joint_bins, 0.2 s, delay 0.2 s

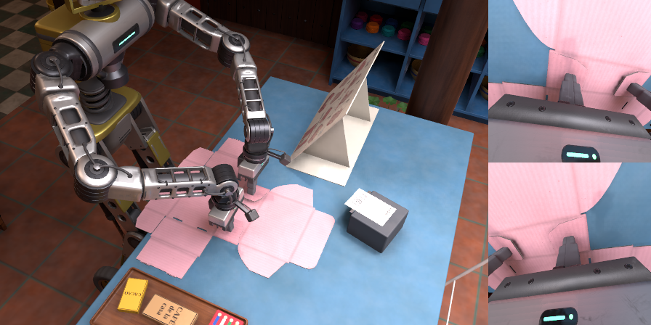R joints 67 38 -86 79 79 -72 43, 494 -196 20, 1 12 -99, -4 -99 -12, 0. L joints 73 -1 -97 53 84 -69 53, 498 -49 20, 0 -12 -99, -4 -99 12, 0. Torso joints 421. Base. Camera 826 -891 1023, -28 66 -70, 92 40 1

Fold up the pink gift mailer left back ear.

130 137 136 137 137 128 123 0 134 143 132 149 134 130 131 0 128 128 128 128
